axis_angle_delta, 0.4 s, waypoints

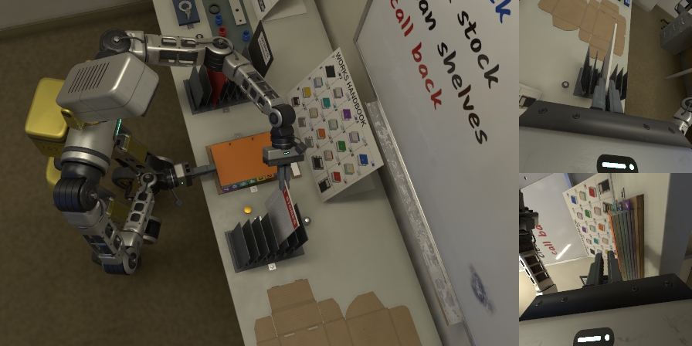R 357 38 63, 91 42 0, 0 1 -100, 9. L 590 -55 269, 20 -75 -63, -89 -40 21, 4. Base. Camera 501 -643 1916, 1 35 -94, 99 15 6

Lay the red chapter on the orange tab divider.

right position: -0.2 0.4 3.3; rotation: 0.59 -0.80 0.10 16.3; gripper: 1.3
left position: -4.0 9.1 1.2; rotation: -0.67 0.65 0.35 0.6; gripper: 0.0
base: 0.0 0.0 0.0
